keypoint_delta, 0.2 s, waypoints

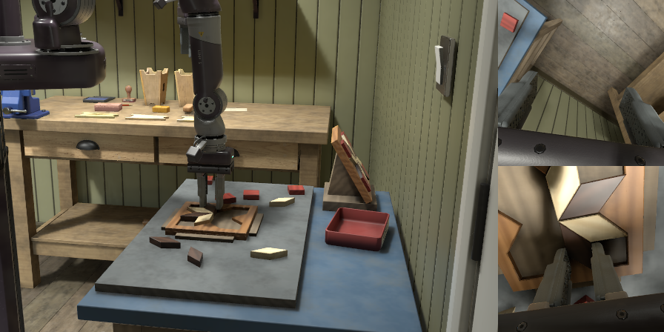R -78 437 1267, 1 100 0, -99 1 15, 26. L -166 145 1721, 0 100 0, -32 0 95, 94. Base. Camera 488, 0 27 96, 100 -1 0

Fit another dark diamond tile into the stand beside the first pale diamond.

R500499500505500499496500501 L499500500501500500501499500 B500500500
